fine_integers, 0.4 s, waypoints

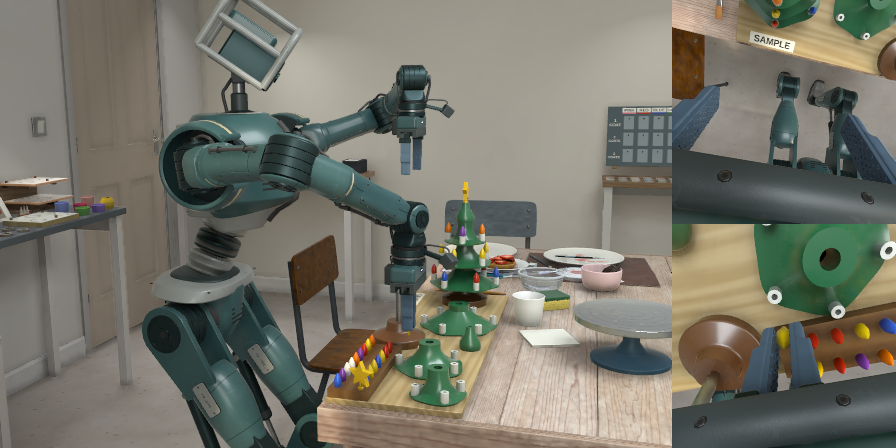R 454 -165 83, 0 0 -100, 1 -100 0, 12. L 369 219 345, 0 -1 -100, 1 -100 1, 110. Base. Camera 787 -1558 535, -32 93 -18, 95 32 -2
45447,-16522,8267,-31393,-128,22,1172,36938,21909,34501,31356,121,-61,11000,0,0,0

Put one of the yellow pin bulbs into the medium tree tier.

54060,-16909,10198,-31399,-139,-5,763,36931,21911,34511,31354,120,-68,11000,0,2,0
